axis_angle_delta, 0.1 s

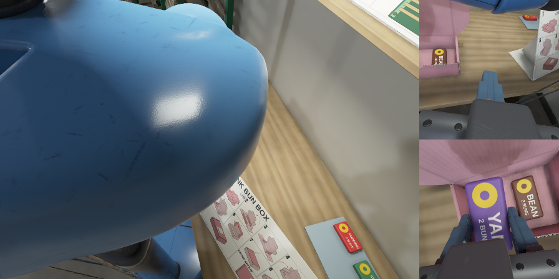R 555 -103 156, 27 -40 -88, -92 -37 -12, 56. L 272 25 238, 13 -90 -41, -99 -14 0, 0. Base. Camera -220 -303 970, 58 12 -81, 18 -98 -1

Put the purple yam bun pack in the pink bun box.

right position: 1.4 -1.0 -3.9; rotation: 0.69 0.38 0.62 7.3; gripper: 4.6
left position: 0.0 0.0 0.0; gripper: 0.0
base: 0.0 0.0 0.0
